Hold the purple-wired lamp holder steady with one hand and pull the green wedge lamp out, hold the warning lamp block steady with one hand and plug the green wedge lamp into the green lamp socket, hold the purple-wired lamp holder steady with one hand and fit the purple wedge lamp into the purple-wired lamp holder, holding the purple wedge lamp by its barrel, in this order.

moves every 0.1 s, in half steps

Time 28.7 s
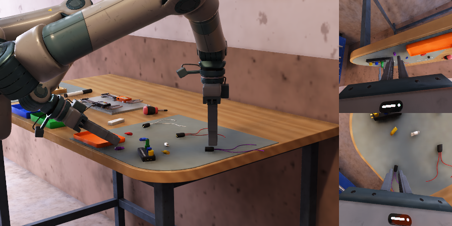C514 R529617632500600500510500599021e506505562 L461615640576557530464500593014e429529687

R498528498 L510522502500500498500
R496526498 L510520502
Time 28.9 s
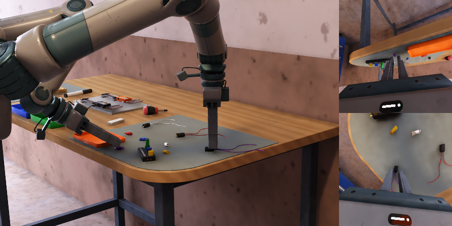C514 R529618632500600500510500599021e507506563 L462617640576557530464500593014e430530686

R496518500 L508516502
R496508500
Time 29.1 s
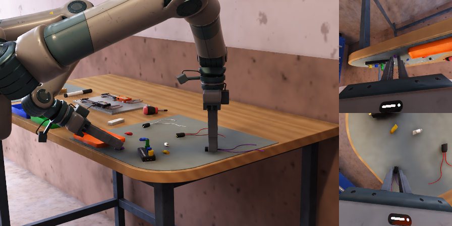C514 R529621632500600499510501599021e507507564 L463619641577557530464500593014e430531686

hold
R498500500
hold
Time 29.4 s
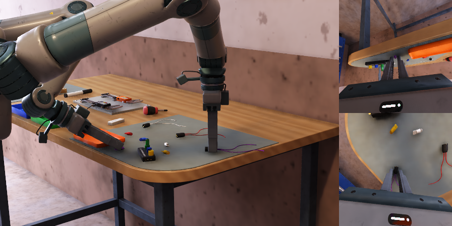C514 R529621632500600499510501599021e507507564 L463619641577557530464500593014e430531686

hold
hold
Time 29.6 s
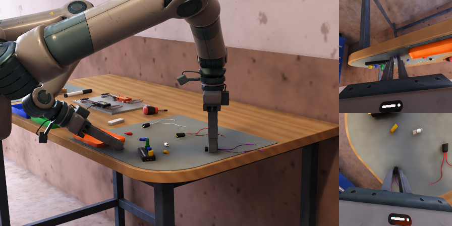C514 R529621632500600499510501599021e508507564 L463619641577557530464500593014e430531686

R496498500500502500479 L498498500500500500486
hold
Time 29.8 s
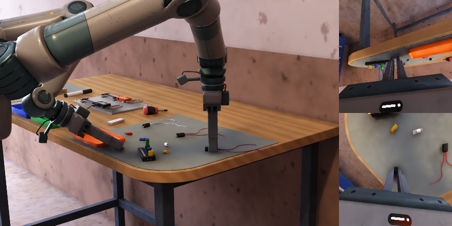C514 R529621632500600500511500599013e508507564 L463619641577557530464500593009e430531686

hold
hold
L498496500
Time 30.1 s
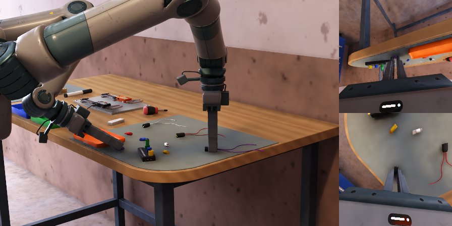C514 R529621632500600500511500599012e508507564 L463619641577557530464500593009e430531686

L500480500
L510460500498502500500
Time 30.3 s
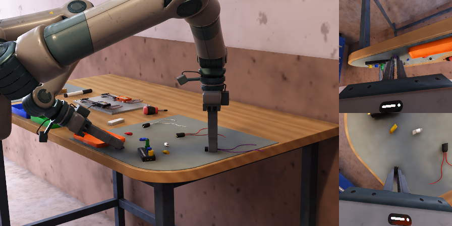C514 R529621632500600500511500599012e508507564 L464618641577557530464500593009e430531686

L544450499494512498500
L580452497488522498500
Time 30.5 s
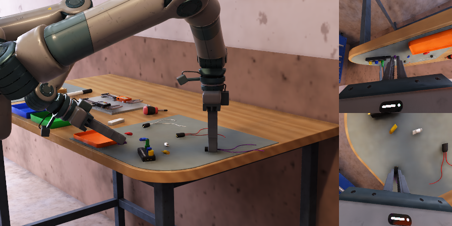C514 R529621632500600500511500599012e508507564 L467614640577557527466501594009e429527689

L612464497482532496500
L628476494480538496500
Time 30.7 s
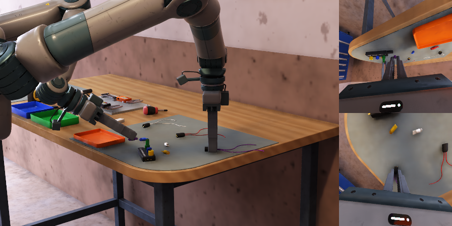C514 R529621632500600500511501599012e508507564 L476611640580558518474506596009e426524695

L634486490478542496500
L634494486478544496500
